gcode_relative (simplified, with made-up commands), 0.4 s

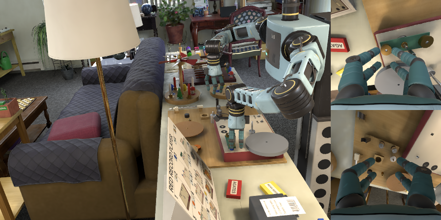R 341 -199 182, 0 0 -100, -35 94 0, 45, tips 18 -30 131, 19 31 131, -19 30 131, -19 -31 131. L 303 198 96, 0 0 -100, -22 -97 0, 23, tips 19 19 131, 19 -20 131, -19 -18 130, -19 18 131. Base. Camera 513 1294 772, 5 -91 -42, -100 -2 -10

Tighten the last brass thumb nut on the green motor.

T1 G91 G1 X-0.1 Y-0.3 Z0.0 A0.0 B0.0 C0.0 S44.7
T2 G91 G1 X0.4 Y-4.0 Z-2.3 A0.0 B0.1 C12.3 S3.9
T2 M100 (thumb) -0.1 -7.5 -3.4
T2 M100 (index) 0.0 12.1 -5.0
T2 M100 (middle) 0.0 11.9 -5.4
T2 M100 (ring) 0.0 -12.0 -5.6
